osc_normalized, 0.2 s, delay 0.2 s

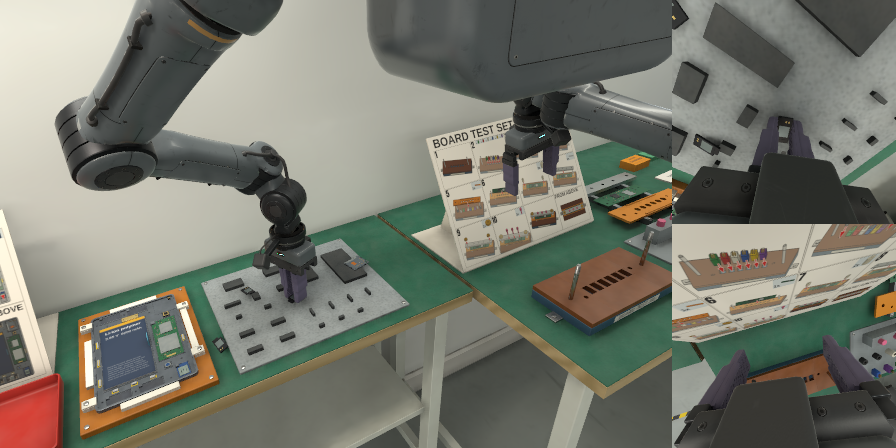R 238 -351 175, 1 -20 -98, -4 -98 20, 94. L 341 170 15, 0 0 -100, -91 -41 0, 17. Base. Camera -362 405 587, 78 -38 -49, -46 -89 -6

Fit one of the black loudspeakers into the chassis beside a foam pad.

[0.000, 0.000, 0.000, 0.000, 0.000, 0.000, -1.00, -0.002, 0.001, 0.056, 0.000, 0.000, 0.000, 0.72, 0.000, 0.000, 0.000]
